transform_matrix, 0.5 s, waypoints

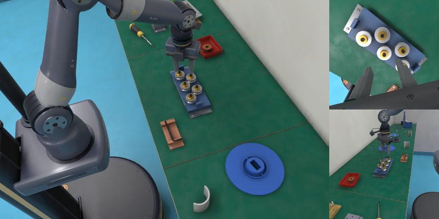R 513 123 131, 0 0 -100, 80 -60 0, 45. Base. Camera 290 -576 844, 11 60 -79, 95 -30 -10
matrix: 0.605 0.797 -0.002 0.513 0.797 -0.605 0.004 0.123 0.002 -0.004 -1.000 0.131; gripper: 0.045
base: 0.000 0.000 0.000

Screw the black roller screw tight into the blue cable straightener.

matrix: 0.604 0.797 -0.004 0.513 0.797 -0.604 0.004 0.123 0.001 -0.006 -1.000 0.144; gripper: 0.050
